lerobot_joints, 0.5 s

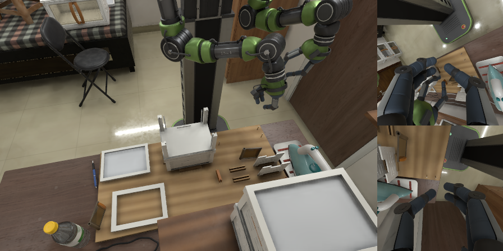R joints -50 3 107 -12 -82 -145, 358 116 250, -20 6 -98, -95 -28 17, 15, tips 0 -17 145, 12 15 147, -12 16 147. L joints 17 -21 142 0 -109 -145, 277 229 323, -23 -46 -86, 59 64 -49, 15, tips 0 16 146, 12 -15 146, -12 -15 146. Torso joints 789. Base. Camera 833 -278 842, -59 12 -80, 21 98 -1
{"right_j1.pos": -49.9, "right_j2.pos": 3.4, "right_j3.pos": 106.7, "right_j4.pos": -11.9, "right_j5.pos": -81.6, "right_j6.pos": -144.9, "right_grip.pos": 12, "right_thumb_x.pos": 0.0, "right_thumb_y.pos": -16.7, "right_thumb_z.pos": 145.1, "right_index_x.pos": 11.5, "right_index_y.pos": 15.4, "right_index_z.pos": 146.5, "right_middle_x.pos": -11.5, "right_middle_y.pos": 15.5, "right_middle_z.pos": 146.6, "left_j1.pos": 17.1, "left_j2.pos": -20.9, "left_j3.pos": 141.8, "left_j4.pos": -0.2, "left_j5.pos": -108.6, "left_j6.pos": -145.0, "left_grip.pos": 12, "left_thumb_x.pos": 0.0, "left_thumb_y.pos": 16.5, "left_thumb_z.pos": 145.6, "left_index_x.pos": 11.5, "left_index_y.pos": -15.3, "left_index_z.pos": 146.4, "left_middle_x.pos": -11.5, "left_middle_y.pos": -15.1, "left_middle_z.pos": 146.5, "t1.pos": 788.8, "forward.pos": 0.0, "left.pos": 0.0, "turn_left.pos": 0.0}

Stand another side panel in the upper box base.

{"right_j1.pos": -42.8, "right_j2.pos": 13.4, "right_j3.pos": 83.0, "right_j4.pos": -18.3, "right_j5.pos": -67.6, "right_j6.pos": -132.6, "right_grip.pos": 12, "right_thumb_x.pos": 0.0, "right_thumb_y.pos": -16.9, "right_thumb_z.pos": 145.2, "right_index_x.pos": 11.5, "right_index_y.pos": 15.9, "right_index_z.pos": 146.8, "right_middle_x.pos": -11.5, "right_middle_y.pos": 15.8, "right_middle_z.pos": 146.8, "left_j1.pos": 17.1, "left_j2.pos": -20.9, "left_j3.pos": 141.8, "left_j4.pos": -0.2, "left_j5.pos": -108.6, "left_j6.pos": -145.0, "left_grip.pos": 12, "left_thumb_x.pos": 0.0, "left_thumb_y.pos": 16.4, "left_thumb_z.pos": 145.6, "left_index_x.pos": 11.5, "left_index_y.pos": -15.5, "left_index_z.pos": 146.5, "left_middle_x.pos": -11.5, "left_middle_y.pos": -15.4, "left_middle_z.pos": 146.6, "t1.pos": 788.9, "forward.pos": 0.0, "left.pos": -0.3, "turn_left.pos": 0.0}
